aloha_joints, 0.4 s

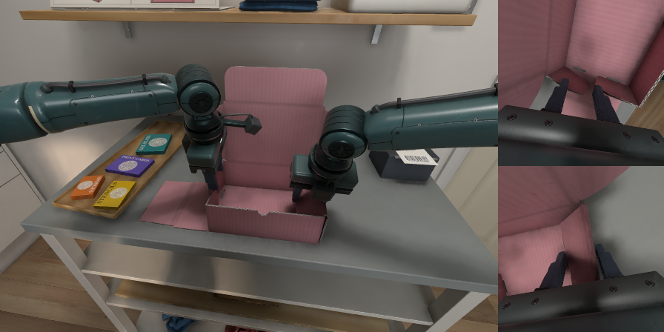R joints 113 25 -116 103 88 -61 78, 500 -66 863, 34 7 -94, 2 -100 -7, 49. L joints 100 37 -94 101 86 -85 -25, 504 140 899, 24 1 -97, -97 -1 -24, 41. Torso joints 274. Base. Head 8 36. Camera 114 12 1218, 80 11 -59, 14 -99 0
[1.748, 0.643, -1.638, 1.759, 1.500, -1.485, -0.442, 0.38, 1.965, 0.437, -2.026, 1.803, 1.534, -1.067, 1.360, 0.44, 0.274, 0.000, 0.000, 0.000, 0.139, 0.629]

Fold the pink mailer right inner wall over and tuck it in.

[1.725, 0.638, -1.652, 1.747, 1.504, -1.474, -0.456, 0.39, 2.010, 0.407, -2.116, 1.886, 1.328, -1.063, 1.559, 0.18, 0.272, 0.000, 0.000, 0.000, 0.140, 0.630]
